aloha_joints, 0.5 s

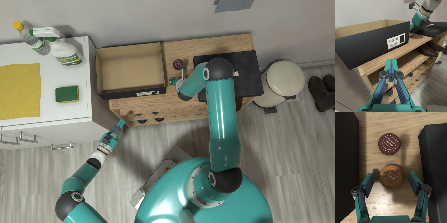R joints 39 52 116 -153 39 -25, 447 -484 25, 38 -40 -83, -73 -68 0, 78. L joints 1 88 81 93 59 2, 523 -123 66, 16 -97 -17, -98 -14 -12, 0. Torso joints 528. Camera 236 -109 1211, 13 -17 -98, -78 -62 0
[0.020, 1.532, 1.419, 1.626, 1.035, 0.027, 0.00, 0.675, 0.906, 2.018, -2.674, 0.675, -0.436, 0.81, 0.528]

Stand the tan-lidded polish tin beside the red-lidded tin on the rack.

[0.021, 1.532, 1.419, 1.626, 1.035, 0.027, 0.00, 0.598, 0.609, 2.223, -2.424, 0.591, -0.620, 0.81, 0.528]
